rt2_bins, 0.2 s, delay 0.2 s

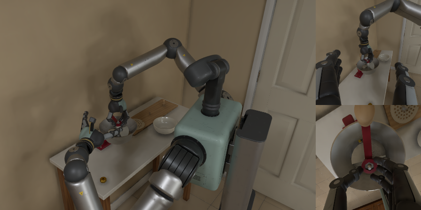R 556 -123 203, 3 -8 -100, -54 -84 5, 28, tips 0 -21 144, 23 21 146, 0 25 147, -23 10 143. L 450 141 378, 28 -96 -7, -94 -26 -21, 126, tips 0 76 145, 23 -74 147, 0 -74 147, -23 -74 147. Base. Camera -158 891 1010, 38 -78 -49, -89 -45 4

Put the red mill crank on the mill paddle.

0 128 128 128 128 128 128 228 128 127 128 128 128 128 128 128 128 128 128 128 128 128 128 128 128 128 0 128 128 128 128 128 128 128 128 128 128 128 128 128 128 128
